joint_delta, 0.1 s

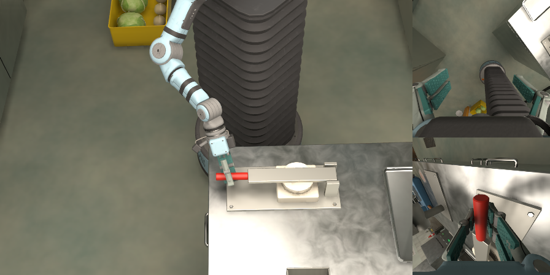R joints -4 48 83 -148 43 133, 422 -531 81, 60 -26 -76, -55 55 -62, 23. L joints 100 0 15 0 -116 0, 551 213 434, 0 0 -100, 0 -100 0, 120. Torso joints 488. Camera 1140 -1200 1760, -43 36 -83, 70 71 -6

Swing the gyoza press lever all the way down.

R503498494502498495496 L508498484500509502500
